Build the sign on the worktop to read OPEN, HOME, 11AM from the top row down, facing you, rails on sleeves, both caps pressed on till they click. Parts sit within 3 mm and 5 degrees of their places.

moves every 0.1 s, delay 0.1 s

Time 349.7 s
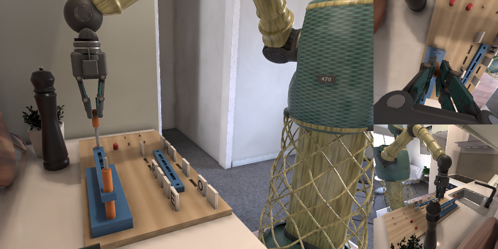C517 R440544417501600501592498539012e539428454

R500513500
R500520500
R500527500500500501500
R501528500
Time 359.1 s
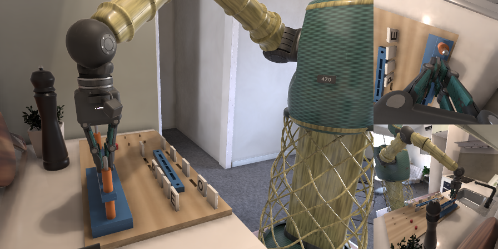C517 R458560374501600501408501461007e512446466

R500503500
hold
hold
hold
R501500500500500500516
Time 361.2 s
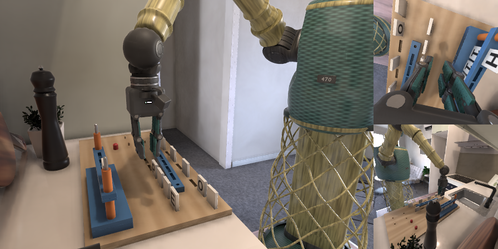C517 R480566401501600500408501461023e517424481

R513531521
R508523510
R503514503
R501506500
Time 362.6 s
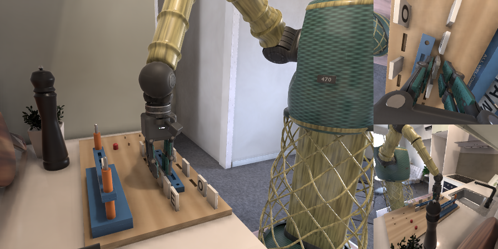C517 R484581407501600501408501461023e515430477

R501503500
R501501500
R501500500500500500477
R500501500
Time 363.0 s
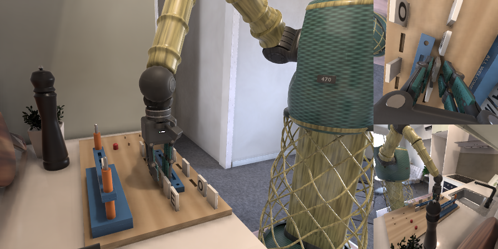C517 R485582407501600501408501461023e515430477

hold
hold
hold
hold
R500497500
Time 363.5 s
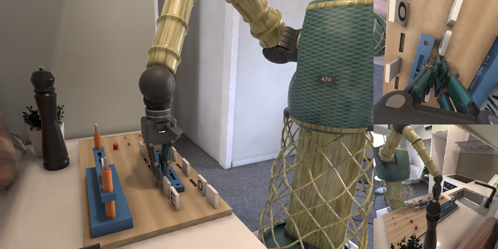C517 R484582407501600501408501461007e514431477

R501492500
R501481500
R500470499
R494461495e502484517
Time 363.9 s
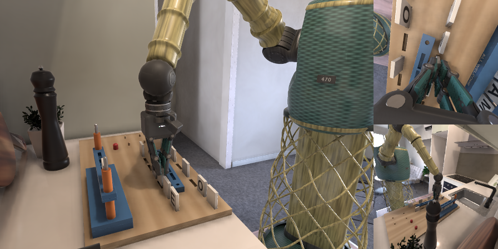C517 R484575407501600500408501461007e516426480

R487459490
R473460481
R461464472
R454472466
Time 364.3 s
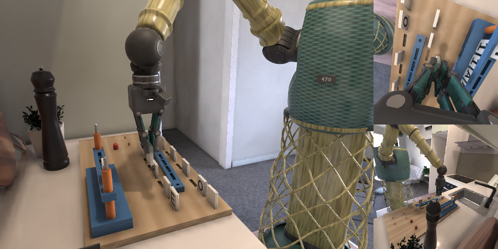C517 R474557399501600501408501461007e515424484

R453483466
R459495470
R469503476
R482507486
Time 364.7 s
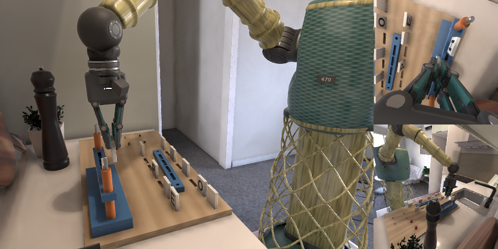C517 R456554387502600501408502461007e510437477

R492508494
R498506498
hold
R501501500
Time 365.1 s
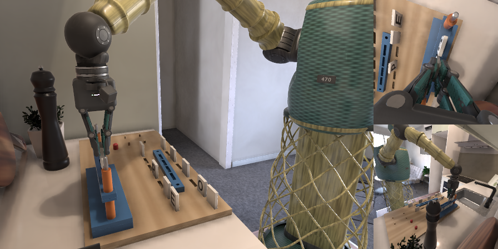C517 R454556385501600501408501461007e509440475

hold
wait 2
R501501500
R501504499
R501505499
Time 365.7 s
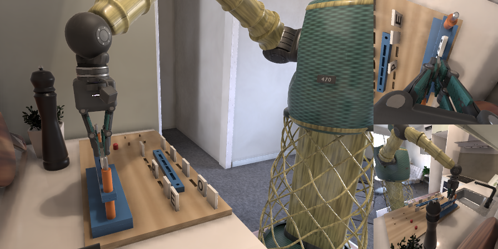C517 R454556385501600501408501461007e509440475

R500506499
R500506500
R501506500
R501506500
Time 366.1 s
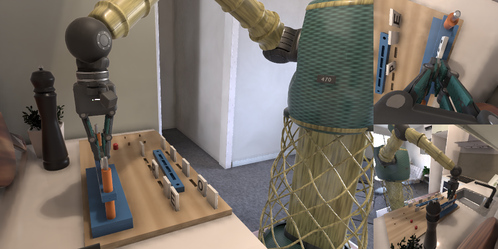C517 R454559385501600501408501461007e509441474

R501506500
R501505500
hold
hold
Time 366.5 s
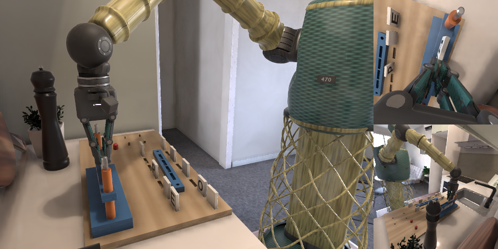C517 R454561385501600501408501461007e508442474

R500500500
R500500500501500500516
hold
hold
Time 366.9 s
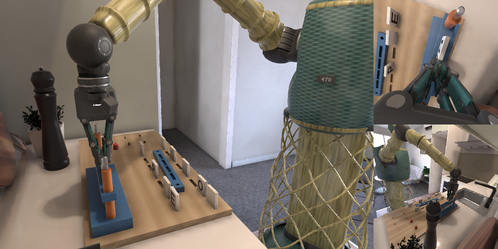C517 R454561385501600501408502461019e509442473

hold
R501499500
R501496500
R501489500
